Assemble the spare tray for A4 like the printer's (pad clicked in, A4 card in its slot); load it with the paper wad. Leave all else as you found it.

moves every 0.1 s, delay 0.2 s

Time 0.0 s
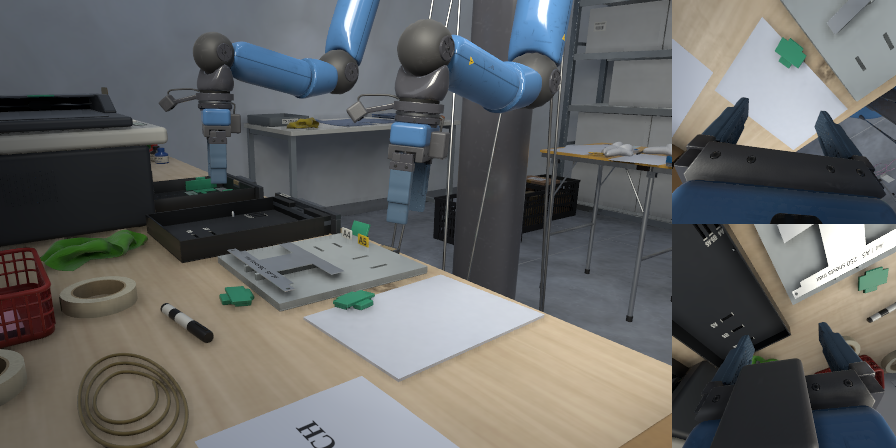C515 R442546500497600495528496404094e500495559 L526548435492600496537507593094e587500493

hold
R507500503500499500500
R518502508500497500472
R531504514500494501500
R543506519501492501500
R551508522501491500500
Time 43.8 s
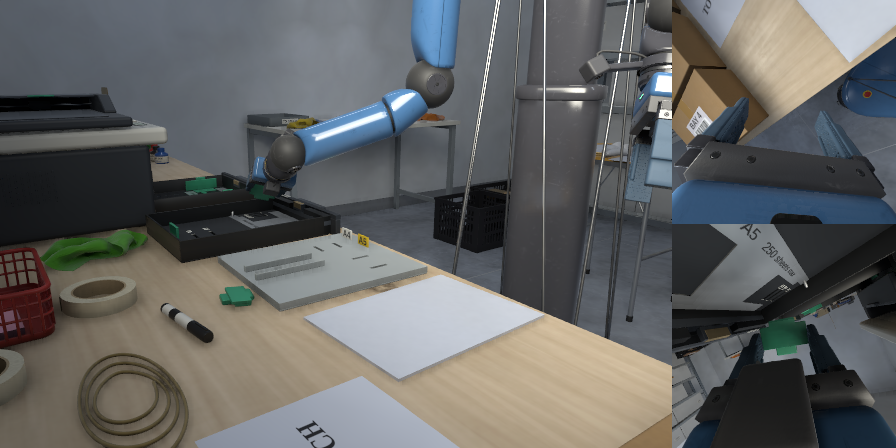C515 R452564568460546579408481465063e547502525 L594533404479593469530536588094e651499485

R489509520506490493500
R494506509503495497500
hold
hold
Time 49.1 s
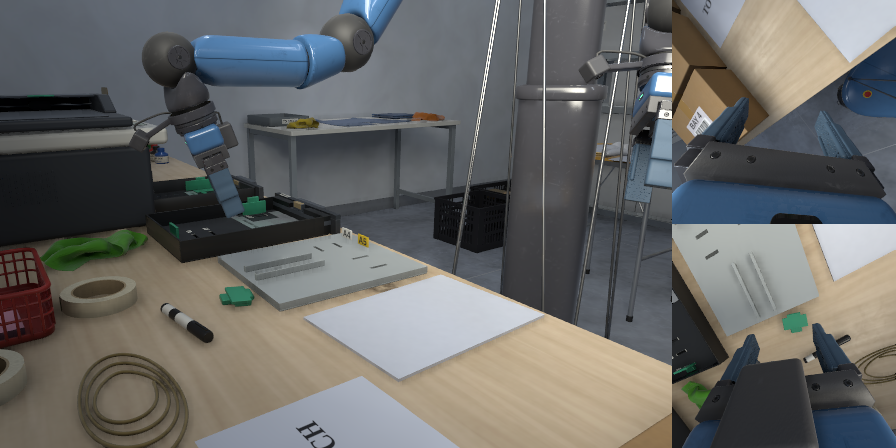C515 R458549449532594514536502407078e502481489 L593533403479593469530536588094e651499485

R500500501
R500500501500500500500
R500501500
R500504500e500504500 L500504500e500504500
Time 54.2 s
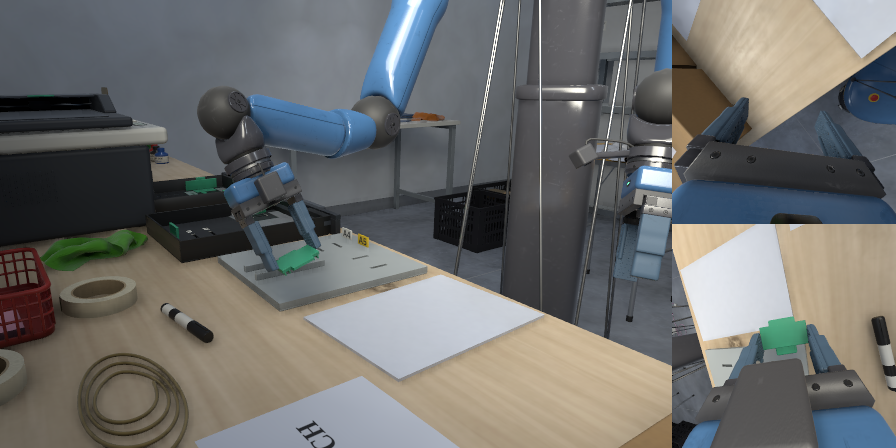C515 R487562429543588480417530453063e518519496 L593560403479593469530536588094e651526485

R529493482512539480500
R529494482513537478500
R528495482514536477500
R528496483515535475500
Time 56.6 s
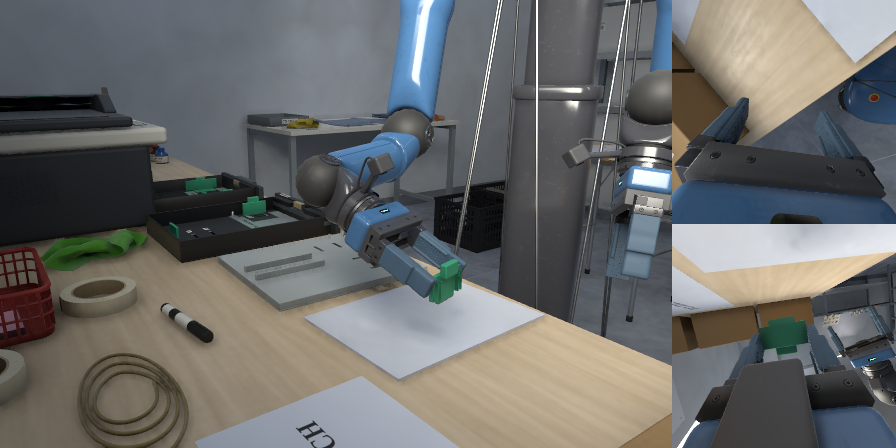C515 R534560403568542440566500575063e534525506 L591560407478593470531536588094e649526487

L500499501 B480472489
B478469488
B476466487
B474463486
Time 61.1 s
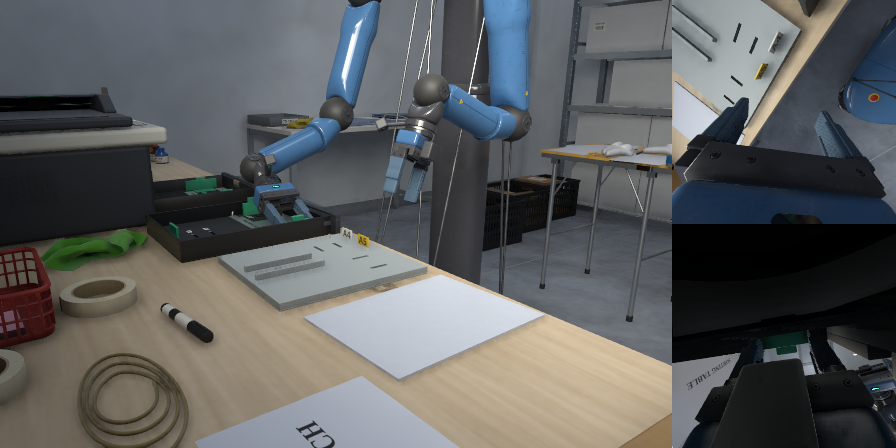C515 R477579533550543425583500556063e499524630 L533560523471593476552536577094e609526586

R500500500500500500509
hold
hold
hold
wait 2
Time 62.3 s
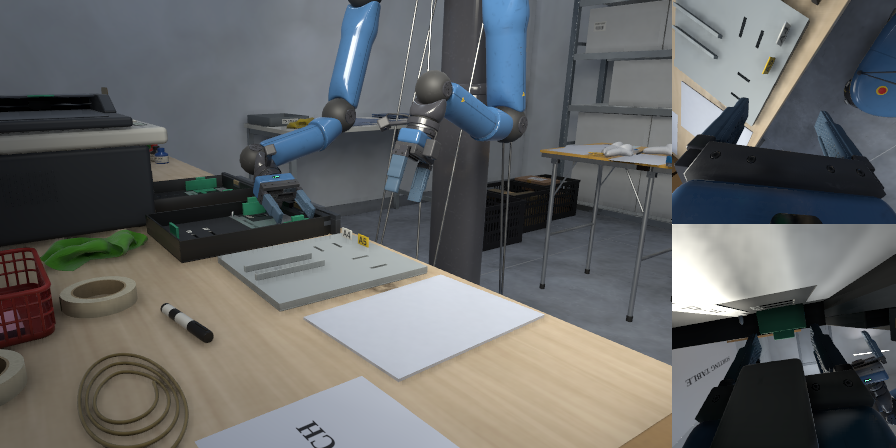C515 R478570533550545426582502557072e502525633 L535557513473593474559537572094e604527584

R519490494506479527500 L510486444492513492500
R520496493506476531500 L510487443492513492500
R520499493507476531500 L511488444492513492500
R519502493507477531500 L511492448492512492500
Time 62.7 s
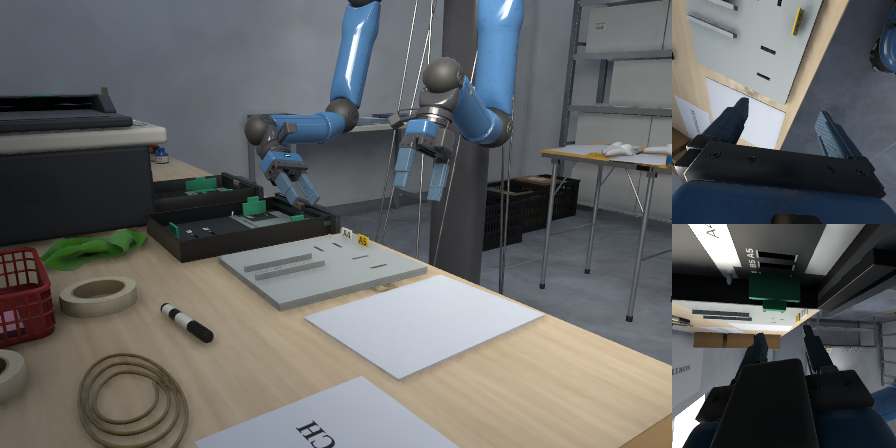C515 R485564531547568444558524578050e503524629 L540551489479592468576537554094e592529571

R518503493507476531500 L509496453492511493500
R517504493507476532500 L506502466494508495500
R516505493507477532500 L503507480496505497500
R516505492507477531500 L502506491
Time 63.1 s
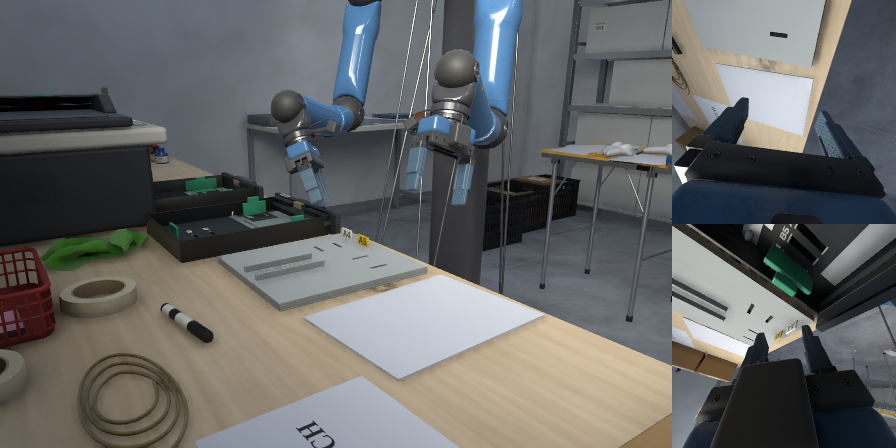C515 R492565528529589464518532593050e506523623 L544549471482591462586533538094e587528560

R516506492507476531500
R515509492507476531500
R514511491506478530500
R510513493504483523500
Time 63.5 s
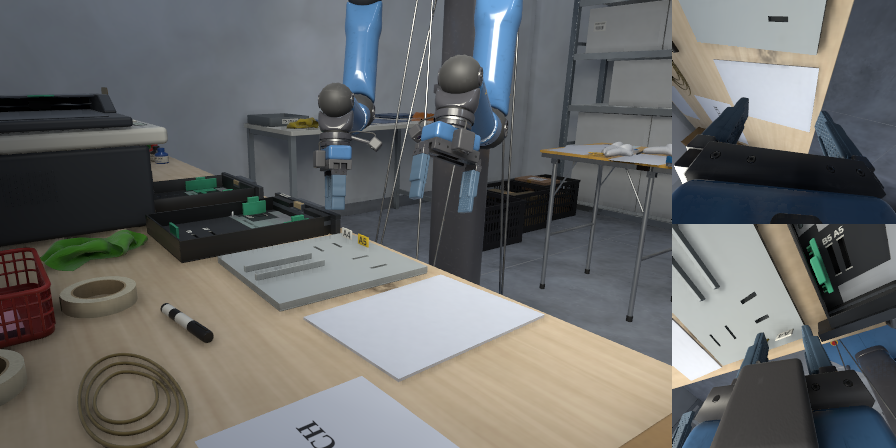C515 R500568524489597479465516592050e516521615 L544551467482590460588533535094e586527558

R506513495503489515500
R503508498502495507500
hold
hold
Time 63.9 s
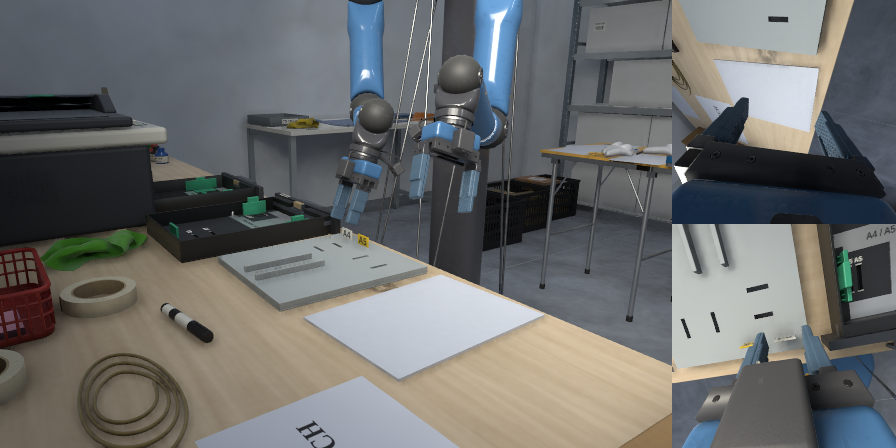C515 R503573521468593480446500584050e520520613 L544551467482590460588533535094e586527558

hold
hold
R500500500
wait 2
R500508500
R500515500
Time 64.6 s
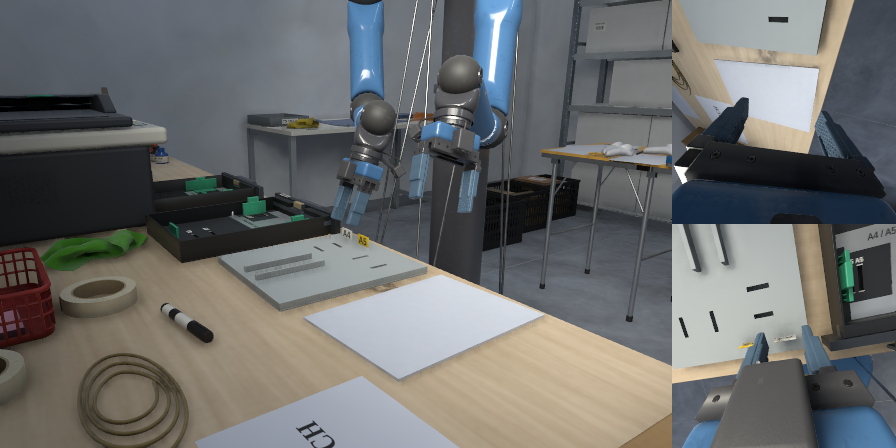C515 R503574521468593480446500584050e520520613 L544551467482590460588533535094e586527558

R501515500
R501511500
R500506500
hold
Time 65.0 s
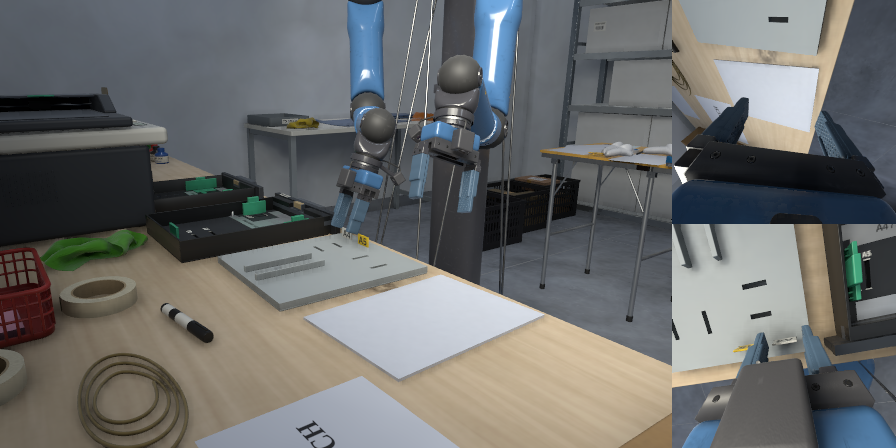C515 R504579521468593480447500585050e520520613 L544551467482590460588533535094e586527558

hold
R500500500499500500479
hold
hold
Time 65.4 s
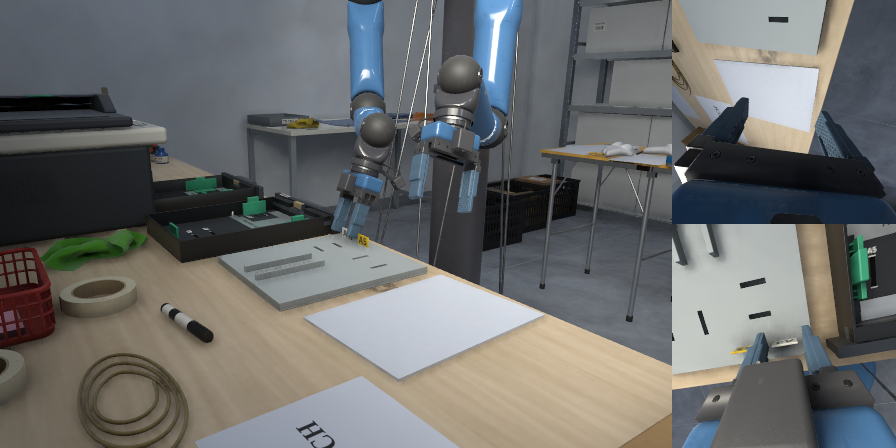C515 R503580521469593480447500584050e520520613 L544551467482590460588533535094e586527558

hold
hold
hold
hold
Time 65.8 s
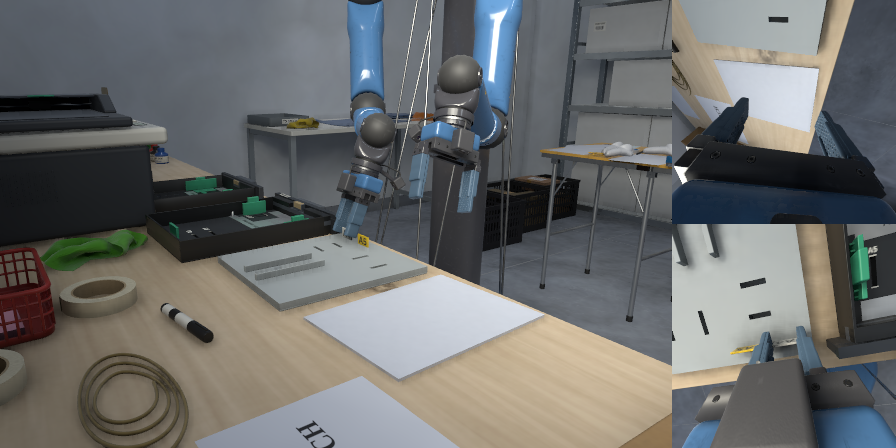C515 R503580521468593479447501585035e520520613 L544551467482590460588533535094e586527558

R500500500500500500490
hold
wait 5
R500490500
R499480502
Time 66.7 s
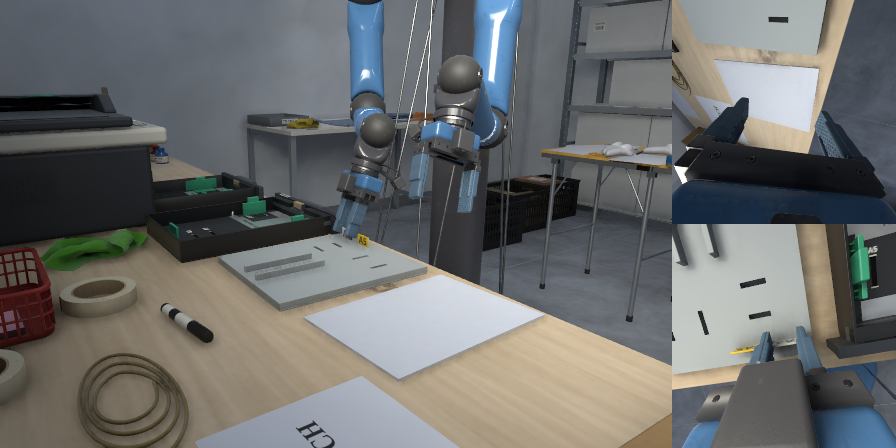C515 R503580521468593479447501585035e520520613 L544551467482590460588533535094e586527558

R495472509
R489469520499500501500
R480472535
R472478548498499501500
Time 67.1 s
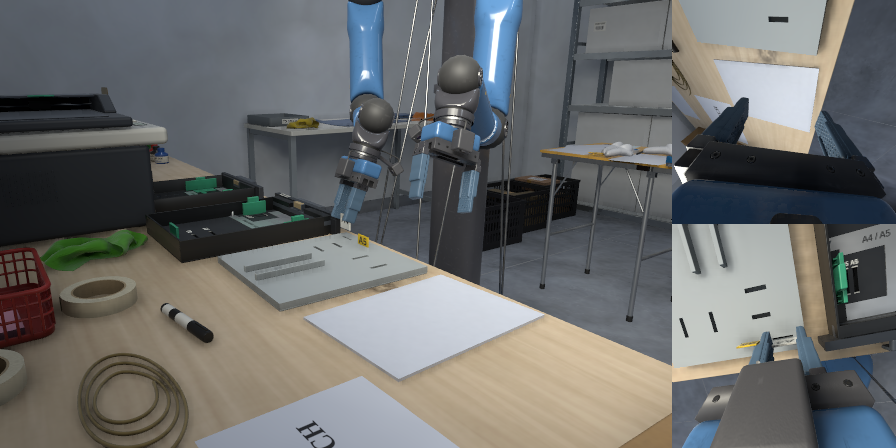C515 R502571524469592478446501584035e520521615 L544551467482590460588533535094e586527558

R468484554497499501500
R467489556497500501500
R467493557498500502500
R467496557498500502500
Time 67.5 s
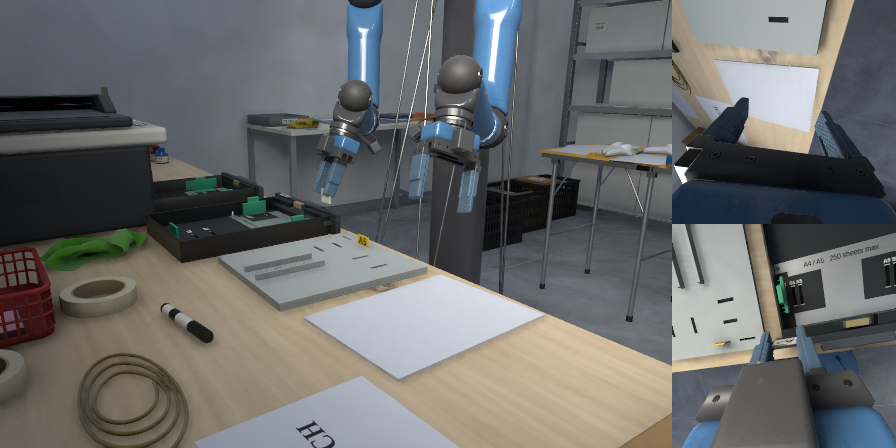C515 R490562544468591474445504584035e518527634 L544551467482590460588533535094e586527558

R466499556497500502500
R467502556497499501500
R468506555498499501500
R471509551498500502500
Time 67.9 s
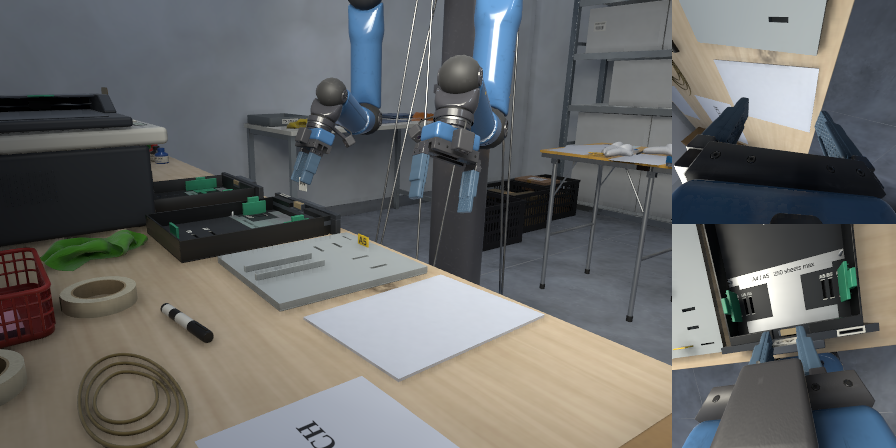C515 R473560572467589469444508583035e524528661 L544551467482590460588533535094e586527558

R479512537498500502500
R487513523
R493509510
R498504503
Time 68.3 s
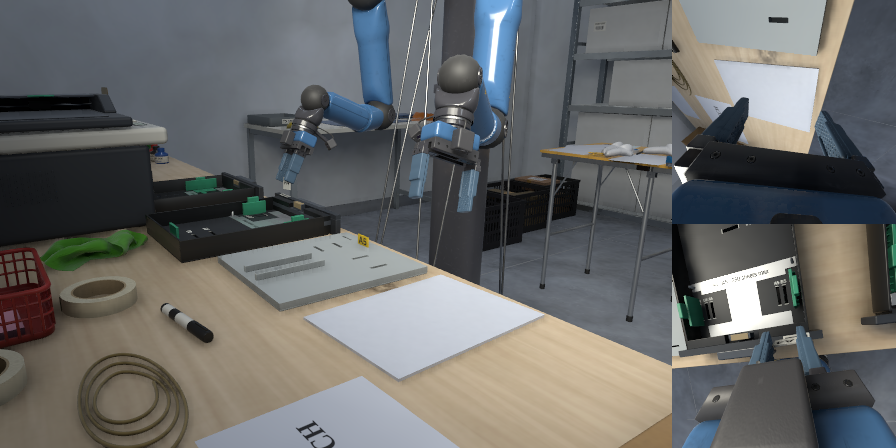C515 R464564588466588467443509582035e533526669 L544551467482590460588533535094e586527558

hold
hold
hold
hold
hold
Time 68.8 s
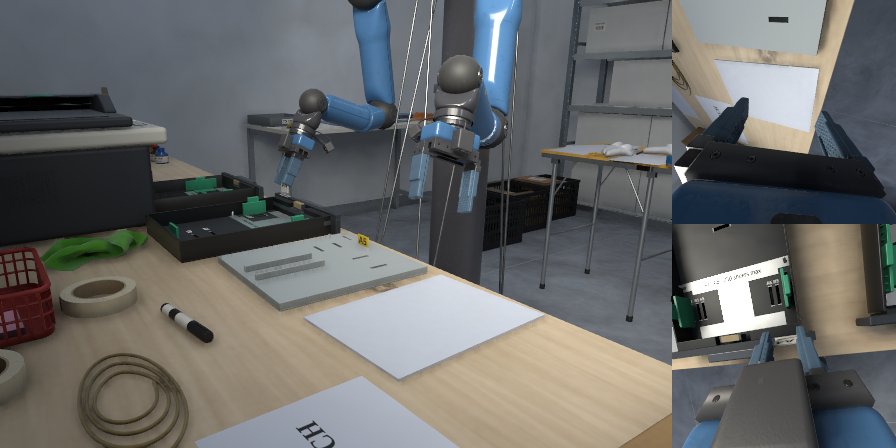C515 R463566589465588467444509582035e534526669 L544551467482590460588533535094e586527558

R499503500498500500500
R499505501497500500500
R500505501
R501503501
R502502501
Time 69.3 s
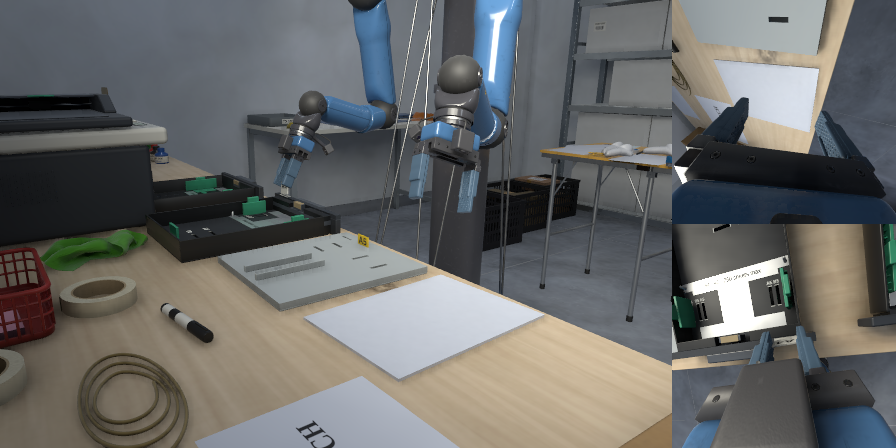C515 R463567589466587465443510582035e535525670 L544551467482590460588533535094e586527558

R502502502
R501502503502500498500
R499503504504500497500
R498503501507501497500
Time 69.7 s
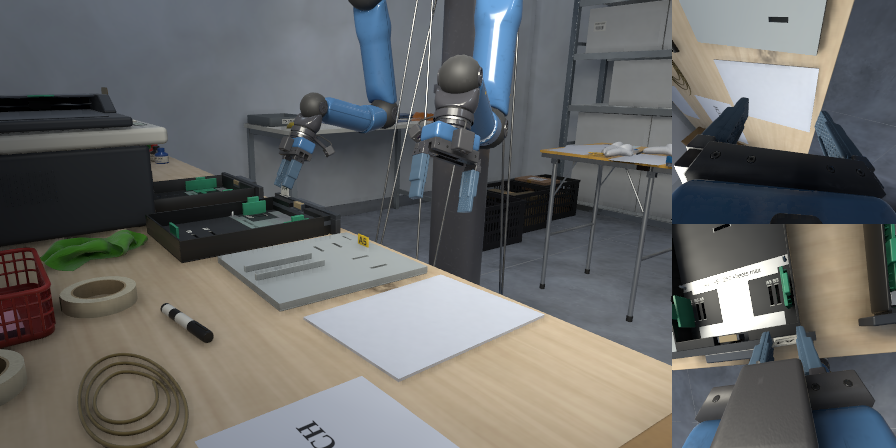C515 R463568590465587465443510582035e536525670 L544551467482590460588533535094e586527558

R498503499510501498500
R499502498509500498500
R500503498506499499500
R500504498
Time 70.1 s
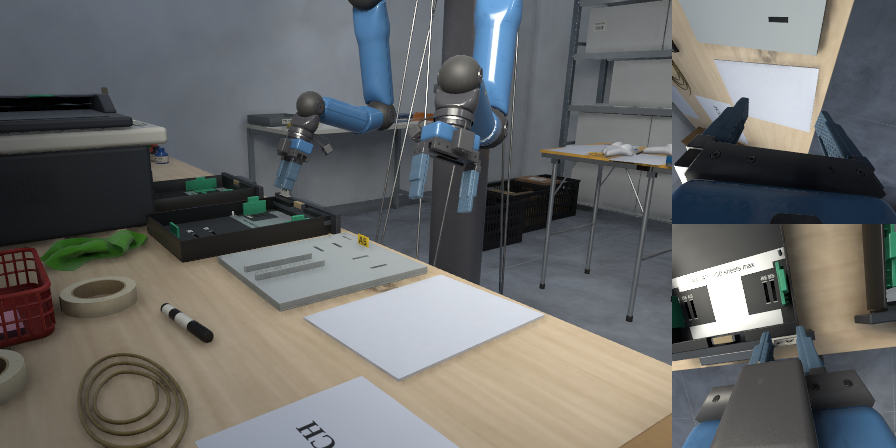C515 R463569590469592476444503583035e531527665 L544551467482590460588533535094e586527558

R500504499
R500502500500500500500
hold
hold
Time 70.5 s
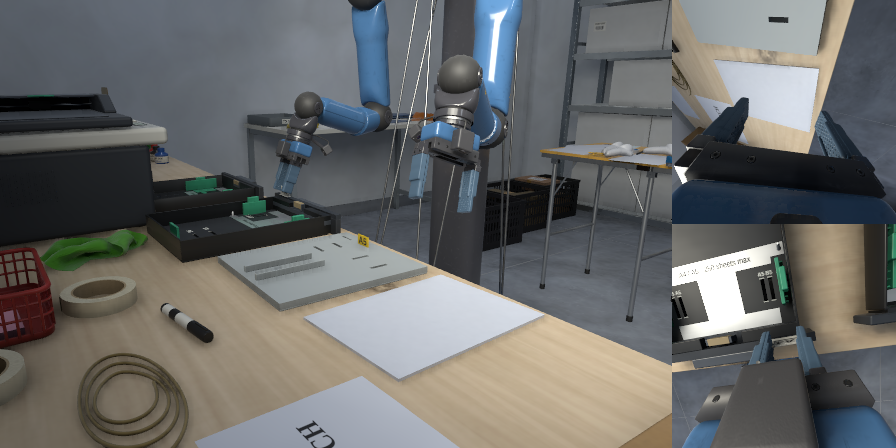C515 R463571590469593479444500583035e530527665 L544551467482590460588533535094e586527558

R500500500500500500513
hold
hold
hold
hold
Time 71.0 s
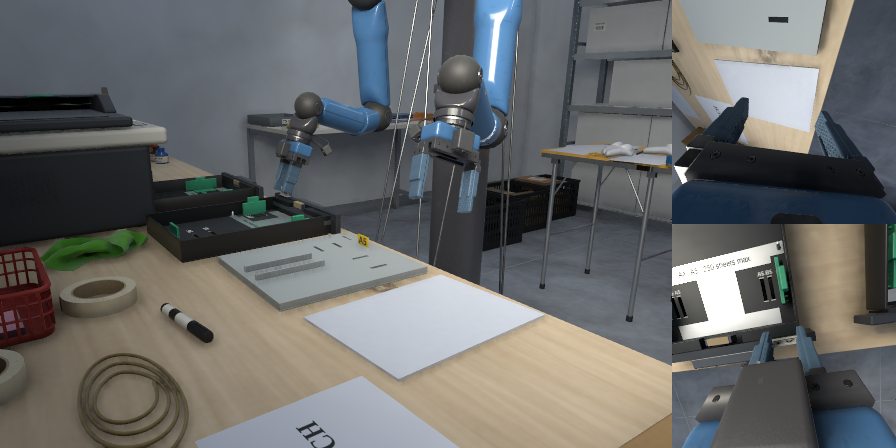C515 R463571590469593479444500583037e530527665 L544551467482590460588533535094e586527558

hold
R500500500
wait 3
R500490500 L500502491502499502462
R499478501500501500500 L499505480503498505500
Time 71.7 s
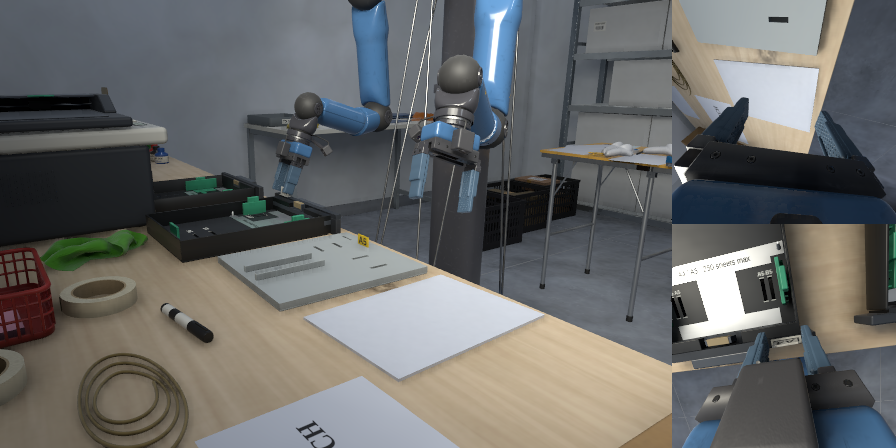C515 R463571590469593479444500583048e530527665 L544551467482590460588533535094e586527558

R495467505499503500500 L499510469505496508500
R489460512499506499503 L499515462507495510500
R479462523498511499500 L498521457507494512500
R471469533497516499500 L498526458507494512500
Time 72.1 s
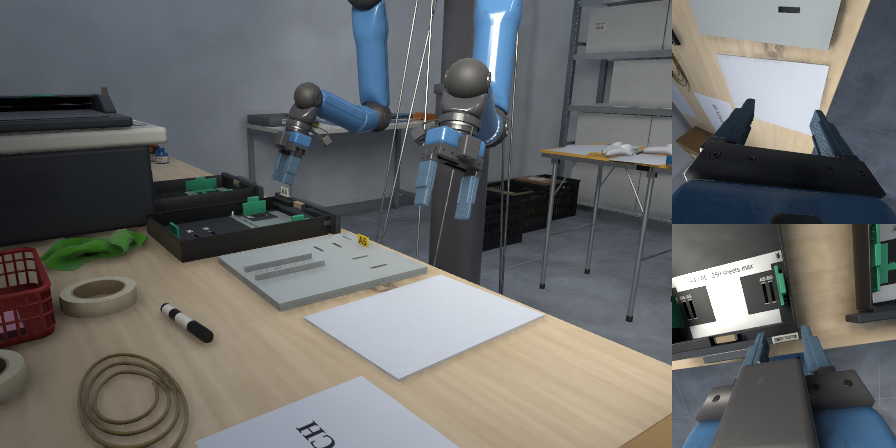C515 R461560592469593479447501585048e529528662 L544555457476591465583538541064e584524547

R466478539496519499500 L499530466506495509500
R464486542496520499500 L500531476504497506500
R465497541496520499500 L500527486501498504500
R469505536496518499500 L500520495500499502500
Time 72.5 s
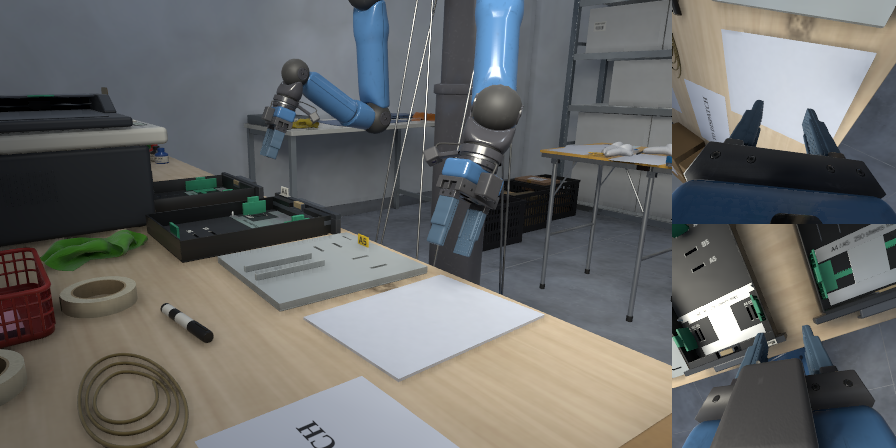C515 R450549603466592481465506593051e528528658 L543565442465589471574545551056e584520536

R478511526498513500500 L500511499
R488513515499507500500
R495509506500503500500
R499504502
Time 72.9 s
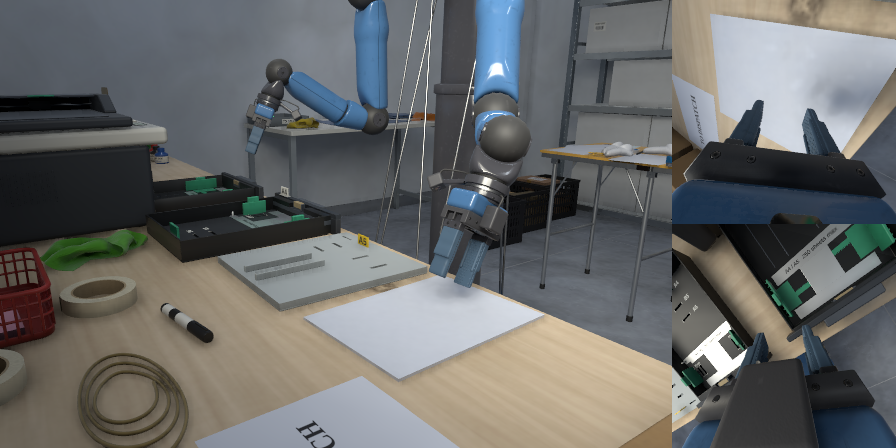C515 R437550619463592485490512599051e527528654 L543574438462588472571547553056e584518532

hold
hold
hold
L500509500
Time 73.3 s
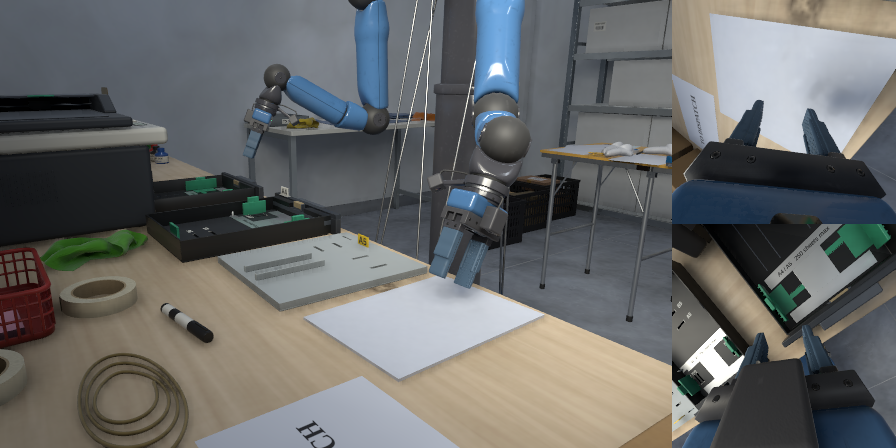C515 R436552620463592486492512599051e527528654 L543574438463588472571547553056e584518532

L500517500
L500517500
L502512501
L508506506
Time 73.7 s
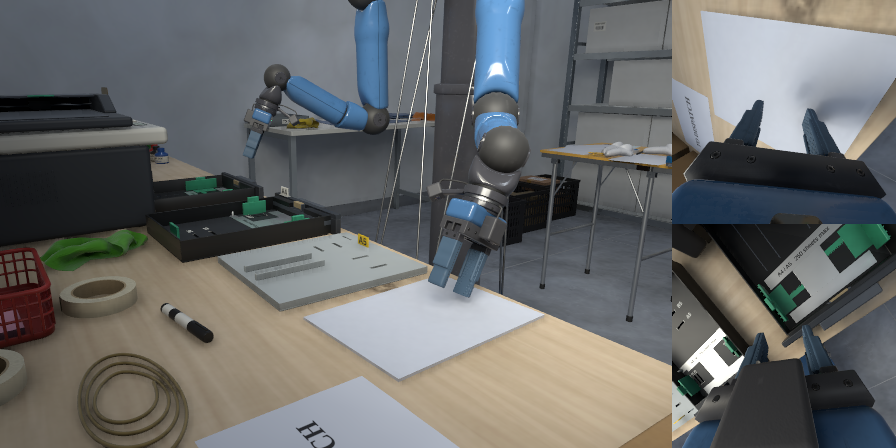C515 R436552620463592486492512599051e527528655 L543580438462588472571547553056e583518531

L516502513
L521502516
L523502516
L520502515
